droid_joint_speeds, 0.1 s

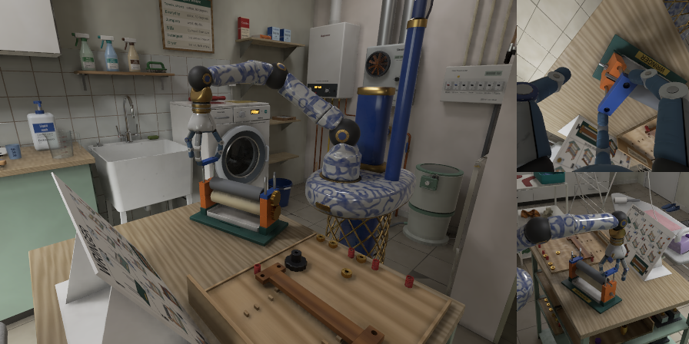R joints 69 51 72 80 -50 83 -100, 514 -260 207, 0 -4 -100, -21 98 -3, 84, tips 0 -56 146, 42 23 147, -40 23 147. Torso joints 567. Base. Camera 1005 517 444, -66 -69 -30, -72 69 1

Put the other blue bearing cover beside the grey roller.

[0.01, 0.06, -0.07, 0.12, -0.05, -0.15, 0.05, 0.52, 0.000, 0.000, 0.000, 0.000, 0.000, 0.000, 0.000, 0.000, 0.000, 0.000, 0.000, 0.000, 0.00]
